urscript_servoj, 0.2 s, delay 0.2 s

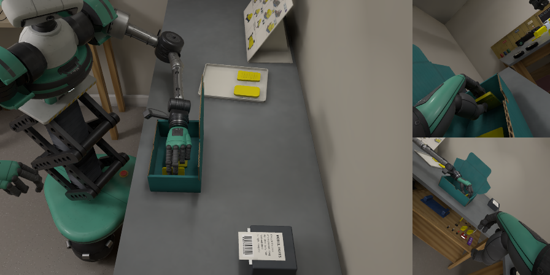R joints 90 124 -71 120 135 -57 -45, 362 -424 167, 20 15 -97, 80 54 25, 48, tips 15 15 124, 24 78 125, 6 78 125, -10 40 66, -22 39 59. L joints 73 26 -74 85 81 -14 -13, 604 -120 47, 30 -58 -76, -42 64 -64, 10, tips 15 -35 124, 24 -58 126, 6 -60 125, -10 -42 56, -22 -42 51. Torso joints 201. Base. Camera 1050 -688 973, -34 59 -73, 87 49 -1
servoj([1.5793, 2.1657, -1.2473, 2.0959, 2.3513, -0.9912, -0.7919]) # right
rq_move(127) # right
set_thumb([0.015, 0.015, 0.124]) # right
set_index([0.024, 0.078, 0.125]) # right
set_middle([0.006, 0.078, 0.125]) # right
set_ring([-0.010, 0.040, 0.066]) # right
set_little([-0.022, 0.039, 0.059]) # right
servoj([1.2709, 0.4529, -1.2979, 1.4905, 1.4199, -0.2444, -0.2301]) # left
rq_move(230) # left
set_thumb([0.015, -0.035, 0.124]) # left
set_index([0.024, -0.058, 0.126]) # left
set_middle([0.006, -0.060, 0.125]) # left
set_ring([-0.010, -0.042, 0.056]) # left
set_little([-0.022, -0.042, 0.051]) # left
set_torso([0.201])
set_base([0.000, 0.000, 0.0000])

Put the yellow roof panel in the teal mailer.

rq_move(126) # right
set_little([-0.021, 0.039, 0.059]) # right
rq_move(173) # left
set_thumb([0.015, -0.024, 0.124]) # left
set_index([0.024, -0.069, 0.125]) # left
set_middle([0.007, -0.070, 0.125]) # left
set_ring([-0.010, -0.040, 0.063]) # left
set_little([-0.021, -0.039, 0.057]) # left
set_base([0.000, 0.000, 0.0001])
